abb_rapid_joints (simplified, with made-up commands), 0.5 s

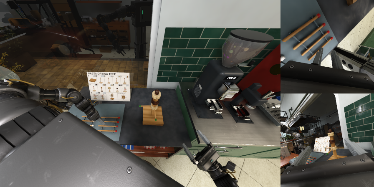R joints 22 55 -89 117 36 25 -144, 373 -130 1092, 48 84 24, 87 -50 0, 110. L joints -9 82 -35 108 -42 11 -100, 258 436 925, 1 -53 -85, -36 -79 49, 28. Torso joints 917. Base. Camera 119 37 1610, 58 31 -75, 47 -88 0
T_ROB_R: MoveAbsJ [22.1,54.6,-88.6,116.7,35.5,25.3,-144.1], v10, fine, tool0;
T_ROB_R: g_MoveTo 110.0;
T_ROB_L: MoveAbsJ [-9.1,81.8,-34.8,107.6,-42.2,11.0,-99.5], v10, fine, tool0;
T_ROB_L: g_MoveTo 27.7;
Set_torso [916.7];
Set_base [0.0,0.0,0.0];

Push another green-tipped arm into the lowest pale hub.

T_ROB_R: MoveAbsJ [22.1,54.6,-88.6,116.7,35.5,25.2,-144.1], v10, fine, tool0;
T_ROB_L: MoveAbsJ [-15.3,90.5,-41.9,100.2,-38.8,8.4,-125.4], v400, fine, tool0;
Set_base [0.0,0.2,0.0];
